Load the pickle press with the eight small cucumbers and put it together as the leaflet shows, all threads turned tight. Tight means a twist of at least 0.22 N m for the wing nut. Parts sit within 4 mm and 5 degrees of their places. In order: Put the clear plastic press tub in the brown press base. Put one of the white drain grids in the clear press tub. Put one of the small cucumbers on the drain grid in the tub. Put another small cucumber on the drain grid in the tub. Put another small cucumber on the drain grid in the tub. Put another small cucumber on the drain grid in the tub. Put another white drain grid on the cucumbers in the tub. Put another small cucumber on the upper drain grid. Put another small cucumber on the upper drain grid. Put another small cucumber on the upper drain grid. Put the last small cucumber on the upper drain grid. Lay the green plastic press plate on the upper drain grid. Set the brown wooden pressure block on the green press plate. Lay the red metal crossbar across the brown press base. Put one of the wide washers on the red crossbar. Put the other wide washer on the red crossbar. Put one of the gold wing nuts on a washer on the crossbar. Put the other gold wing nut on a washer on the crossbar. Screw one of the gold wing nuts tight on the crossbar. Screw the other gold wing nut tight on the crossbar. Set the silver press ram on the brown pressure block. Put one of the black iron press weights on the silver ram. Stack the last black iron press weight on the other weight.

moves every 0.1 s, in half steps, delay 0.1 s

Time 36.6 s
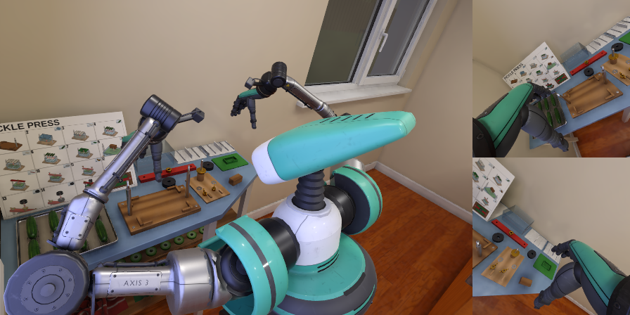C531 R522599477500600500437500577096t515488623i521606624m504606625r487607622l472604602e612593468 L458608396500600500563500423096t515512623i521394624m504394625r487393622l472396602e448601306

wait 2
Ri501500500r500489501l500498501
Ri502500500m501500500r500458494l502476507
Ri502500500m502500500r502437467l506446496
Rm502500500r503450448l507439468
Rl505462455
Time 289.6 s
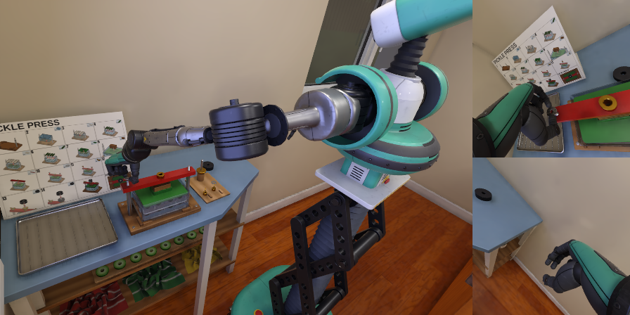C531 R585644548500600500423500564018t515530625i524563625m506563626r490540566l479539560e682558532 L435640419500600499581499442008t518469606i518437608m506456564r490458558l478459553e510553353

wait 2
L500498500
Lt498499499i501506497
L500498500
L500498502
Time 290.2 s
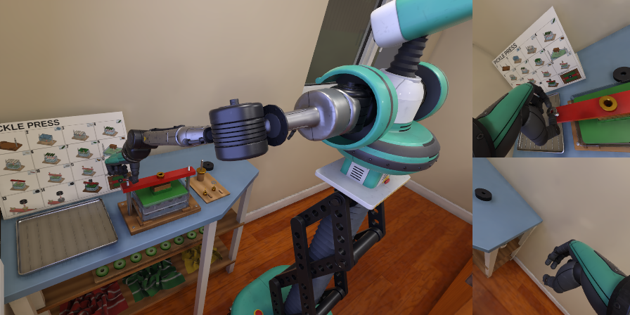C531 R585644548500600500423500564018t515530625i524563625m506563626r490540566l479539560e682558532 L435640419500600499581499442008t517470606i518437608m506456564r490458558l478459553e510553353

hold
hold
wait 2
L502500500
L504504502
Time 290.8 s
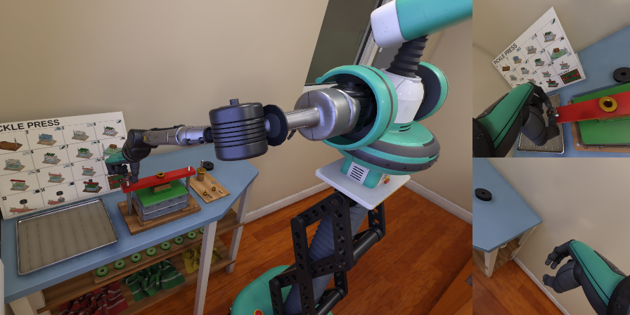C531 R585644548500600500423500564018t515530625i524563625m506563626r490540566l479539560e682558532 L435640419500600499581500442008t516470606i518438608m506456564r490458558l478459553e510553353

L502508500
L500512500
L500512500
L500512500
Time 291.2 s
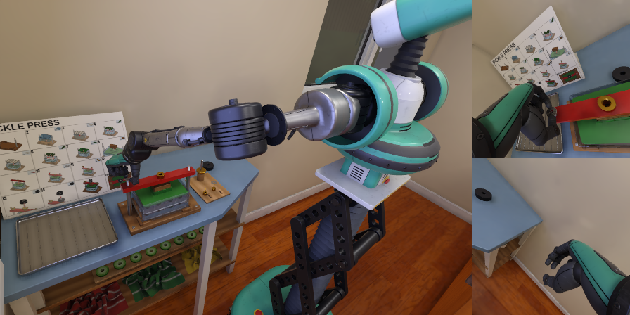C531 R585644548500600500423500564018t515530625i524563625m506563626r490540566l479539560e682558532 L435642419500600499581499442008t516470606i518438608m506456564r490458558l478459553e509554354

L500510498
L502498498
hold
hold
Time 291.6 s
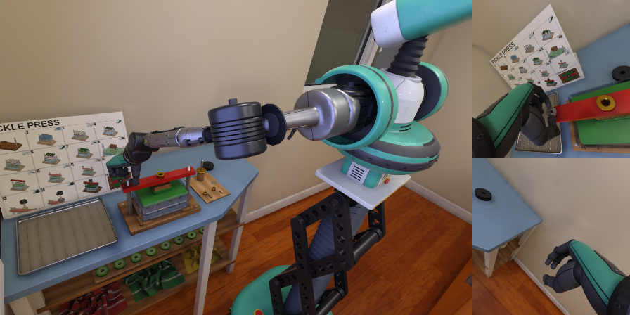C531 R585644548500600500423500564018t515530625i524563625m506563626r490540566l479539560e682558532 L435642419500600499581499442009t516470606i518438608m506456564r490458558l478459553e509554354

Lt501499499
hold
hold
hold
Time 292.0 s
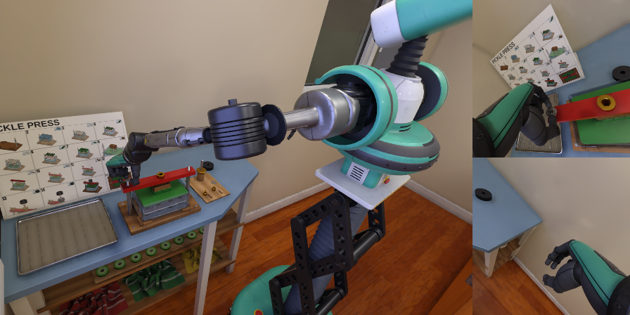C531 R585644548500600500423500564018t515530625i524563625m506563626r490540566l479539560e682558532 L435642419500600499581499442009t517470607i518438608m506456564r490458558l478459553e509554354

L498500498
L498500496
L502500498
hold
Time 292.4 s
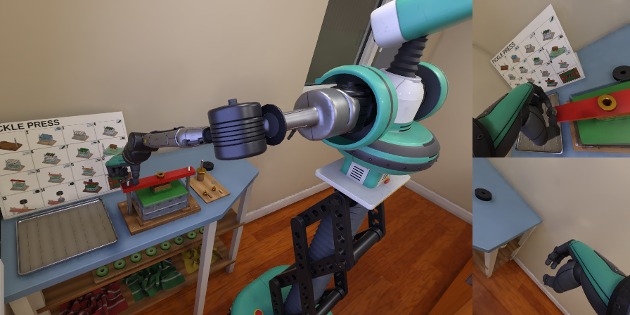C531 R585644548500600500423500564018t515530625i524563625m506563626r490540566l479539560e682558532 L435642419500600499581500442009t517470607i518438608m506456564r490458558l478459553e509554354

L504502500
L502502502
L502502504
L498502504
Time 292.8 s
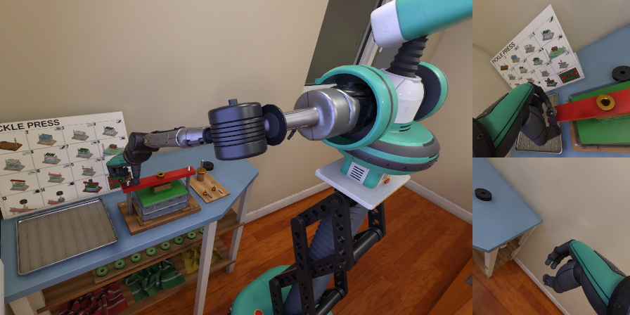C531 R585644548500600500423500564018t515530625i524563625m506563626r490540566l479539560e682558532 L435642419500600499581500442009t517470606i518438608m506456564r490458558l478459553e509554354

L496502502
L496502498
hold
L498502496
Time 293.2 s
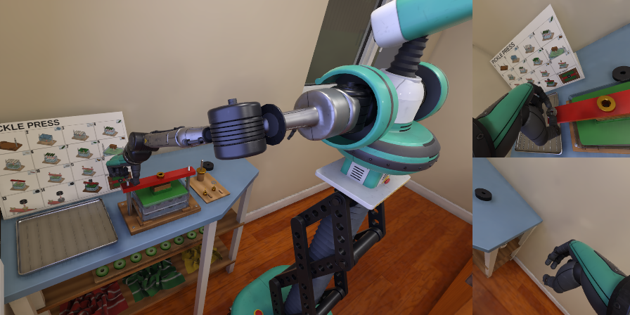C531 R585644548500600500423500564018t515530625i524563625m506563626r490540566l479539560e682558532 L435643420500600499581500442009t518471607i518438607m506456564r490458558l478459553e509554355

L500502494
L502504496
L502506498
L502510500
L502512500
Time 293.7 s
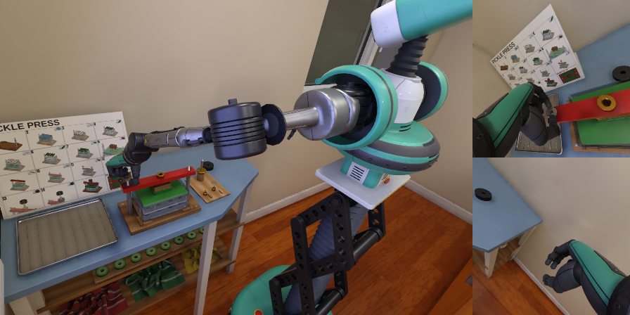C531 R585644548500600500423500564018t515530625i524563625m506563626r490540566l479539560e682558532 L435643419500600499581500442009t518471606i518438607m506456564r490458558l478459553e509554354

L500498498
hold
hold
hold
